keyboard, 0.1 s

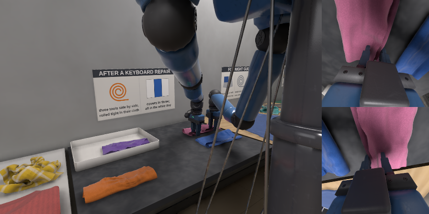R 334 374 1084, -2 100 4, -51 -5 86, 32. L 203 374 1006, -2 100 4, 51 5 -86, 32. Base. Camera 388, -1 20 98, 100 4 0

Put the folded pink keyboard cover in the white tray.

R> x3 L> w1 x3
